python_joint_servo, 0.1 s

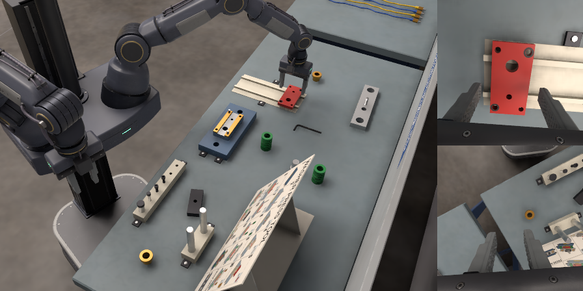R joints -16 19 -5 89 -18 77 17, 459 -196 349, 0 0 -100, 2 100 0, 35. L joints 50 49 -18 62 5 53 47, 337 685 63, 0 0 -100, -94 -35 0, 76. Torso joints 584. Base. Camera 1139 -385 1165, -51 44 -74, 66 75 0
right.servo_j([-0.283, 0.331, -0.094, 1.559, -0.320, 1.335, 0.302])
right.gripper.move(0.035)
left.servo_j([0.879, 0.856, -0.323, 1.081, 0.091, 0.920, 0.829])
left.gripper.move(0.076)
torso.move(0.584)
base.move(0.000, 0.000, 0.000)

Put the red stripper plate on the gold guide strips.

left.servo_j([0.881, 0.872, -0.321, 1.083, 0.094, 0.902, 0.830])
